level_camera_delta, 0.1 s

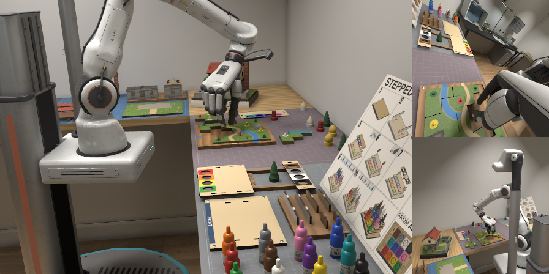R 48 408 1442, 1 100 0, -66 1 -75, 6, tips 22 46 177, 22 87 178, 9 61 106, -14 57 94, -30 55 85. Base. Camera 464, -2 30 95, 100 5 0

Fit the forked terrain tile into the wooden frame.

R489501492499469501501t500500500i500500500m500500499r500500499l500500500 B500500500
